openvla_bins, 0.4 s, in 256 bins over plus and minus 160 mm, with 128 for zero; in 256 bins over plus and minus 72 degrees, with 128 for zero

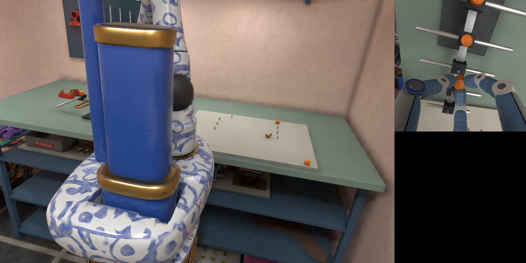R -215 -159 1191, -6 91 40, 57 -30 77, 13, tips 0 -15 145, 12 8 145, -11 7 145. Base. Camera 500, 6 -91 -41

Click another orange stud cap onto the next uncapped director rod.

127 135 130 129 128 129 0 128 128 128 128 128 128 128 128 128 128 128 128
